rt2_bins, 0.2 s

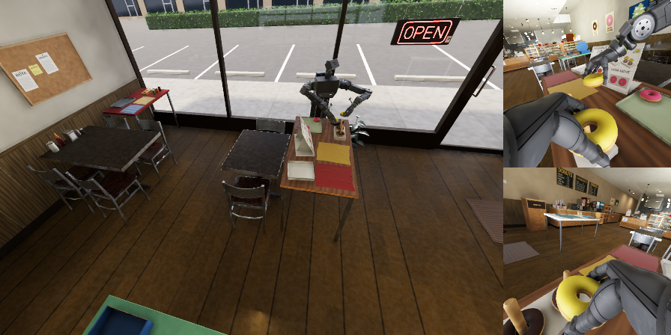R 659 -46 192, -4 53 -84, 99 14 5, 71, tips 13 -3 105, 17 81 106, 3 80 106, -10 77 102, -23 79 90. L 537 107 194, -19 -51 -84, -89 44 -7, 75, tips 13 2 106, 18 -85 106, 3 -86 106, -10 -81 102, -24 -90 84. Base. Camera 2729 -892 1401, -75 -4 -67, 1 100 -6

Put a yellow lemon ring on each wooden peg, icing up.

0 149 157 131 128 128 105 78 128 128 128 128 128 128 128 128 128 128 128 128 128 128 128 149 144 130 129 128 133 67 128 128 128 127 129 128 128 128 128 128 128 128 128 128 128 128 128 128
